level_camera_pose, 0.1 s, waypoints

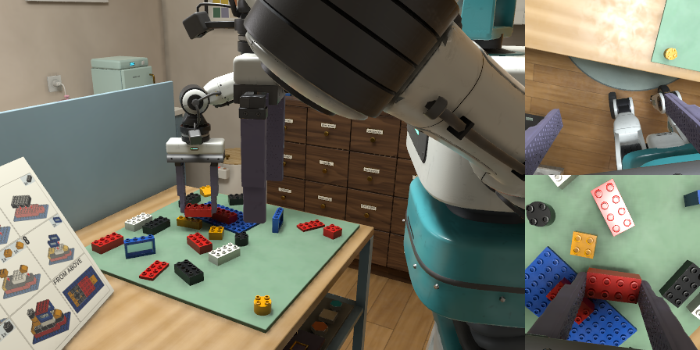R -152 445 1049, 0 100 0, -100 0 2, 62. L 4 209 549, 0 100 0, 18 0 98, 128. Base. Camera 1354, 0 33 94, 100 0 0
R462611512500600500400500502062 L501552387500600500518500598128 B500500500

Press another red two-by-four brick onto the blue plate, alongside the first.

R468611518500600500405500530053
